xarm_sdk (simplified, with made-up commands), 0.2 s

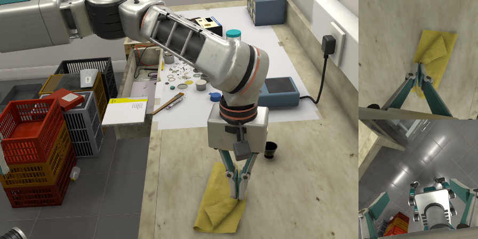R 491 58 195, 0 0 -100, 0 -100 0, 144. L 728 444 24, 0 0 -100, -93 -37 0, 1. Camera 1000 -33 559, -54 64 -55, 80 60 -8
right.set_servo_cartesian([491.4, 58.2, 195.0, 180.0, 0.0, 0.0])
right.set_gripper_position(849)
left.set_servo_cartesian([728.0, 444.4, 24.5, -180.0, 0.1, -68.6])
left.set_gripper_position(8)

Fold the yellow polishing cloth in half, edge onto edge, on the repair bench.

right.set_servo_cartesian([491.5, 58.3, 194.6, 180.0, 0.0, 0.0])
left.set_servo_cartesian([727.8, 444.5, 24.1, -180.0, 0.1, -68.5])
left.set_gripper_position(3)
